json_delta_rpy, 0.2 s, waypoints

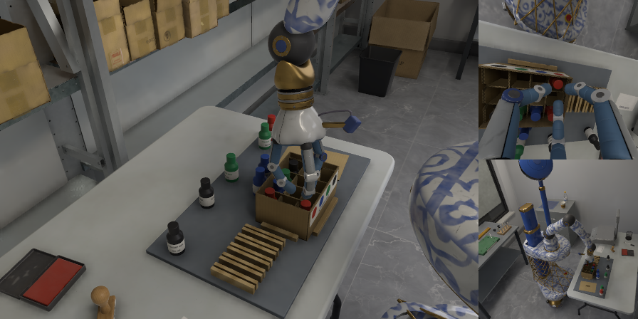R 401 92 673, -26 13 -96, 12 99 10, 25, tips 0 -21 146, 18 10 146, -17 10 145. Base. Camera 90 579 1147, 56 -59 -59, -73 -68 -3

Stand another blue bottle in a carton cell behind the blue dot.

{"arm": {"position": {"x": 27.5, "y": -4.8, "z": 3.7}, "rotation": {"roll": -3.2, "pitch": 0.0, "yaw": -2.5}, "grip": 0.20, "thumb": {"thumb_x": 0.0, "thumb_y": -2.0, "thumb_z": 1.0}, "index": {"index_x": 1.5, "index_y": 1.3, "index_z": 0.5}, "middle": {"middle_x": -1.5, "middle_y": 1.3, "middle_z": 0.5}}, "base": {"forward": -0.1, "left": 0.0, "turn_left": 0.0}}
